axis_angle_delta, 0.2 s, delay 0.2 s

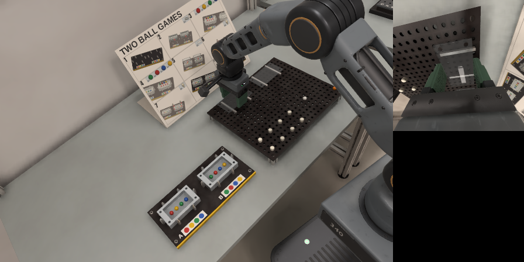R 112 -528 35, 0 0 -100, 17 -99 0, 57. Base. Camera 459 50 751, -19 -59 -78, -83 52 -19

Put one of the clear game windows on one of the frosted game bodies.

position: 7.9 4.5 1.4; rotation: 0.92 0.12 0.36 0.1; gripper: 4.9
base: 0.0 0.0 0.0
